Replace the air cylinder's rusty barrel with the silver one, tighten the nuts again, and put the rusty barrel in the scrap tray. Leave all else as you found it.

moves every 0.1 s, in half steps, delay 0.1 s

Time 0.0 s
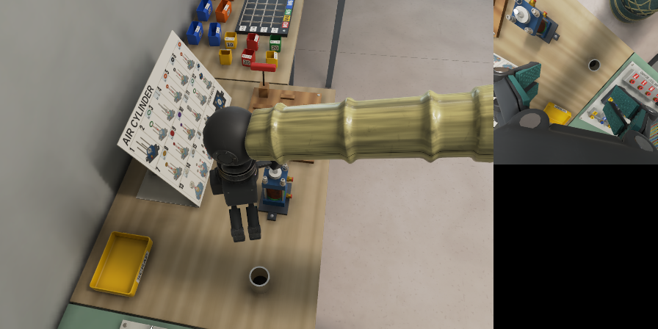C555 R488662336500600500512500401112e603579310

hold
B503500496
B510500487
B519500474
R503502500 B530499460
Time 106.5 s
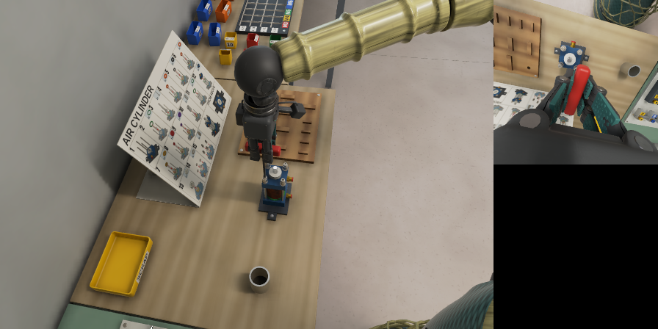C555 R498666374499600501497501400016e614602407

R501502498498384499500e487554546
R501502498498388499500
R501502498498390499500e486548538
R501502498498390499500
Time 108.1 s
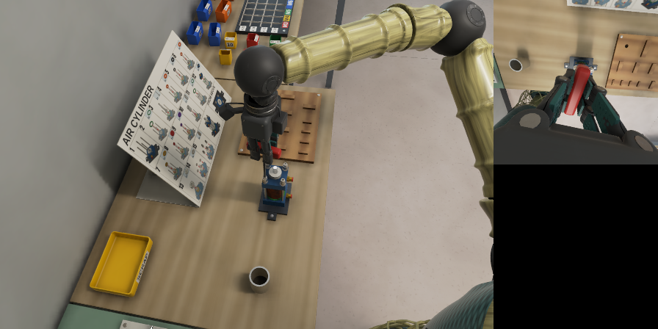C555 R498666374501600500539500592016e604631427

hold
R498496499500502500500
R498488499500506500500
R500480500502524501500e503492497
R501482498502548501500
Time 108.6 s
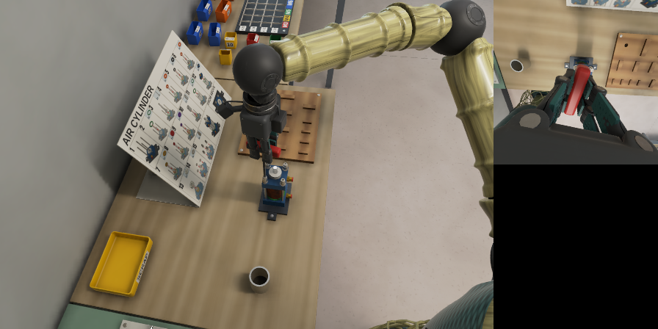C555 R498664374500600500546500589016e604630426

R501486498500574500500
R500486497500596500500e514464480
R500484497500606500500e515462479
R501486498500610500500e517458477
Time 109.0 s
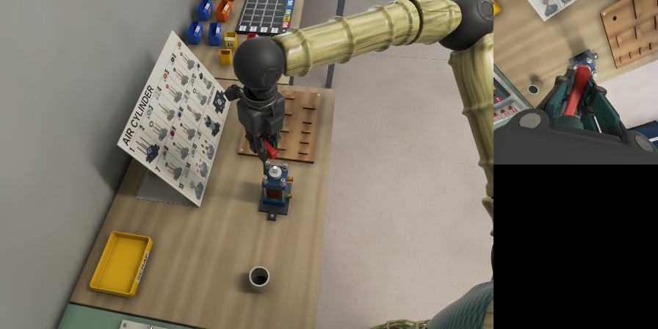C555 R498661373500600500591500542016e607623422

R504488498500612500500e519458477
R507492498501612498500e521458476
R510494498501610498500e525458474
R514496496502610501500e528458474
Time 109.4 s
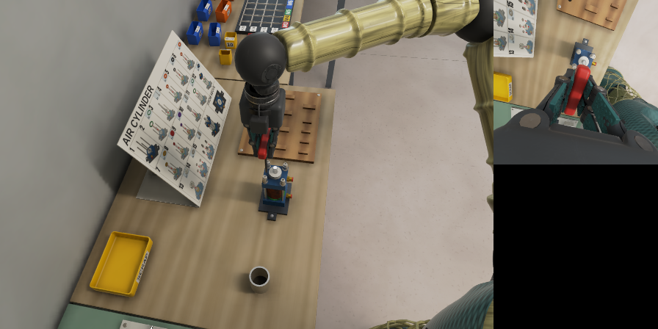C555 R500659373500600499592499462016e611614417

R518498497502610501500e532460472
R521498497500612500500e533458470
R520498496500612500500e531456466
R520498496500610500500e530454462
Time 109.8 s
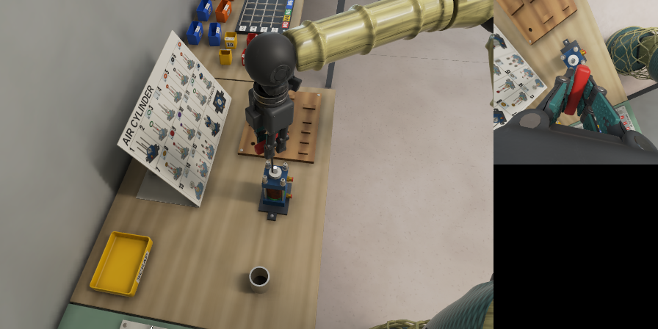C555 R504659373499600500534500406016e619605411

R520500496500610500500e529454459
R518498497500610500500e529454454
R518498497501610498500e526452448
R514498496500610497500e522450443
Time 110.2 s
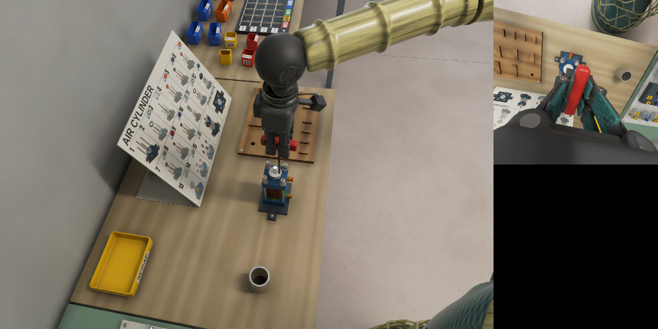C555 R508659372500600500454500411016e625595401

R511500496500612500500e518448436
R507504498500612500500e513448432
R504506498500610500500
R501506498500610500500e499448418
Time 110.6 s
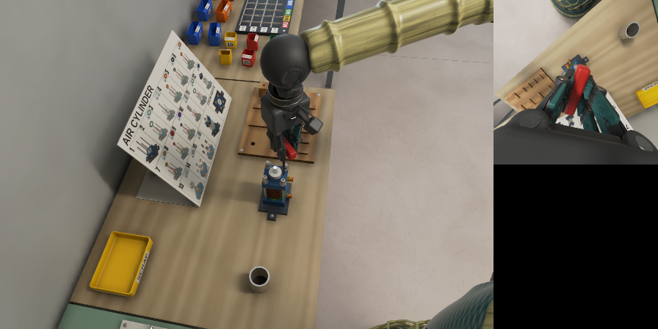C555 R510660372500600500403500474016e628584386

R500506497501610498500e495452414
R498506499501610498500
R498506499500610500500e487456402
R500504497502608501500e486466415
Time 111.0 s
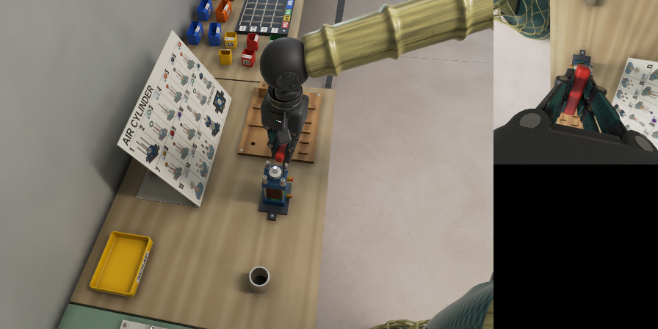C555 R509662372500600500415500553016e626573367

R501506498503596500500e489480448
R502506501501578498500e493492481
R500508503500558500500e495498493
R500510500500534500500e495500493
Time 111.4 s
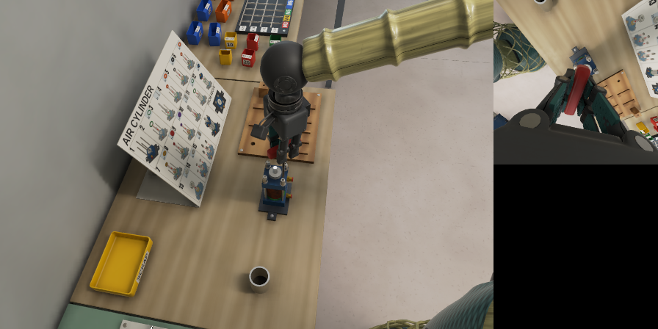C555 R510663372500600500460500592016e624571359

R500512497500516500500e494500495
R498512499
R500510500
R500508500500500500500
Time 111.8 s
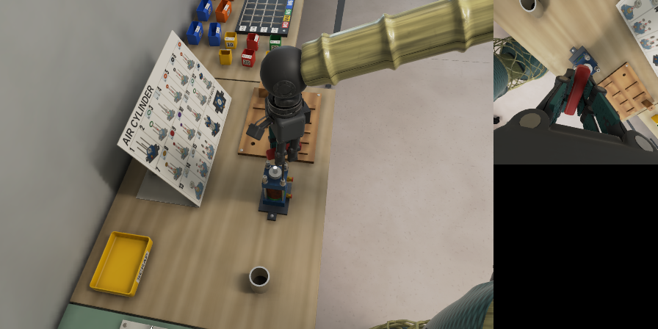C555 R510666372500600500467500594016e623571359

R501506498
R501506498
R500506500
hold
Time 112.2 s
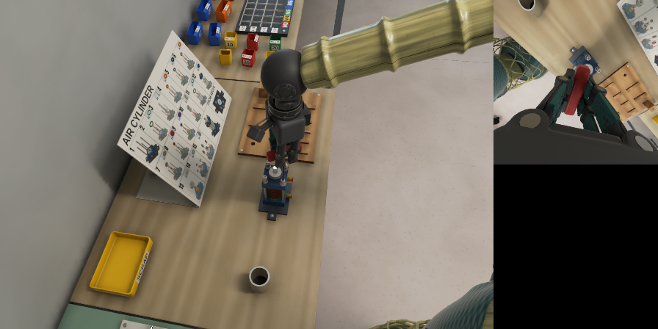C555 R510667372500600500467500594016e623571359

hold
R498502499500486500500
R498502499500472500500
R500502500500462500500e509514542
R500502500499452502500
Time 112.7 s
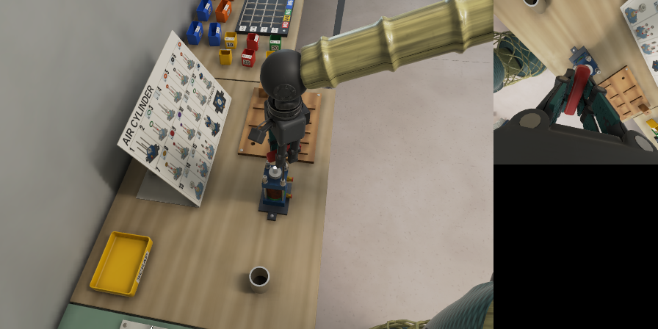C555 R510667372501600501456500590016e623572363

R500502500499436502500
R500502500499422502500e512534579
R500502500497404500500
R499502502497388500500e509556603
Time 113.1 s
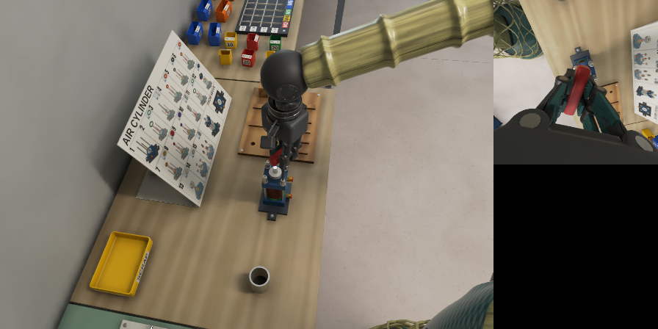C555 R510667372500600502419499558016e626578377

R500502500497382500500
R498502499497382500500e500564595
R498502499497382500500
R498502499497382500500e494564581
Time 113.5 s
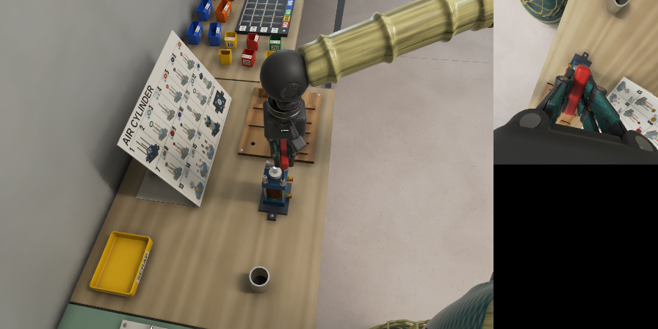C555 R509667372500600502403500477016e626590395

R498502499497382500500
R500502497497380500500e490562567
R500502497497380500500
R500502497498382499500e484558555
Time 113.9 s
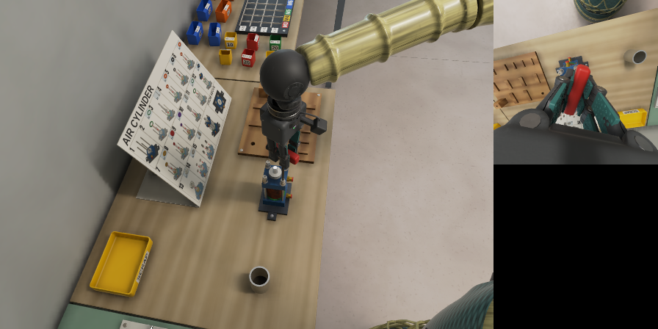C555 R509667372499600501456501410016e624602409

R500502497498384499500
R501502498498386499500e485552542
R501502498497386500500
R501502498498386499500e484548537
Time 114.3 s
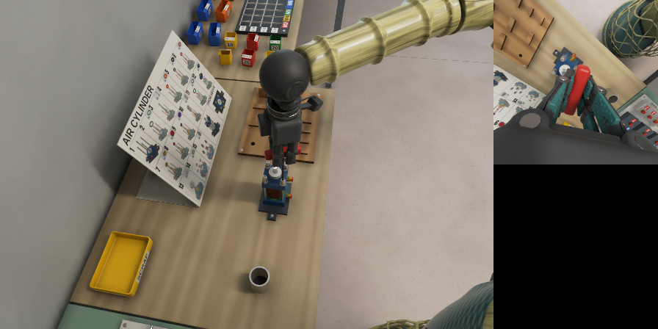C555 R509667371499600501538501408016e621613418

R501502498498388499500
R501502498498388499500e484544528
R501502498500388500500
R500502500500386500500e484542525
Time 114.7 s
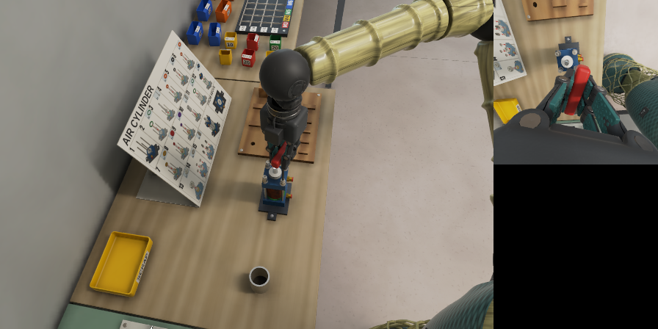C555 R509667371500600500594500466016e617621424

R500502500500388500500
R502502501500392500500e485540521
R502502501499392502500
R500502500500392500500
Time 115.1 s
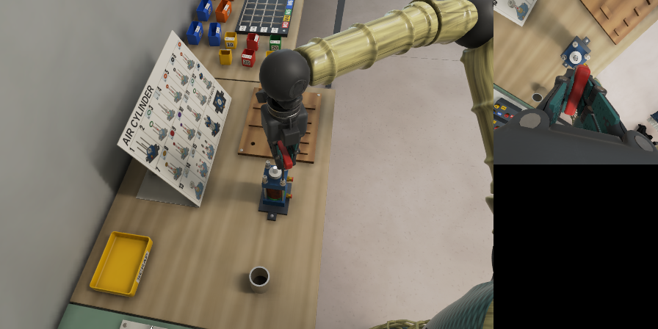C555 R509667371500600500589500545016e614630428

R500502500500392500500e481534516
R498502499502394501500
R500502500499396502500e484536515
R500502500499404502500
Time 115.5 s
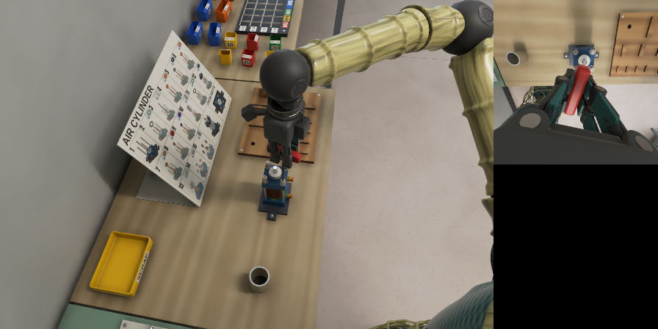C555 R510666371501600500530500595016e610636431

R498502499499418502500
R498502499500450500500
hold
hold
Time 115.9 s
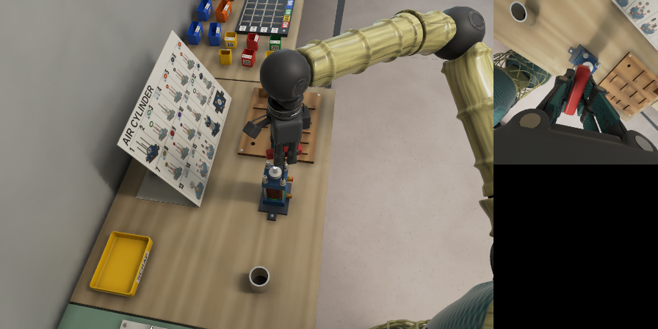C555 R510666372501600501481500598016e609639432

R498502499499500502500
hold
hold
R498492499499506502500
